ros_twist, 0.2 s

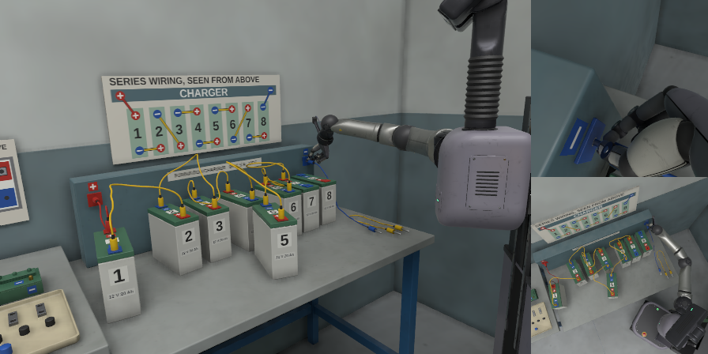R 550 -598 216, 78 -4 -62, -49 -66 -57, 0, tips 15 33 102, 15 43 103, 5 37 56, -8 35 49. Base. Camera 244 927 503, 31 -92 -22, -95 -31 -4

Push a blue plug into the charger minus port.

twist: {linear: {x: 0.000, y: 0.000, z: 0.000}, angular: {x: 0.00, y: 0.00, z: 0.00}}
gripper: {position: 0.021}
thumb: {thumb_x: -0.003, thumb_y: -0.048, thumb_z: 0.006}
index: {index_x: -0.005, index_y: 0.055, index_z: 0.006}
middle: {middle_x: 0.000, middle_y: -0.005, middle_z: 0.016}
ring: {ring_x: 0.000, ring_y: 0.000, ring_z: 0.006}
cmd_vel: {linear: {x: 0.000, y: 0.000}, angular: {z: 0.00}}
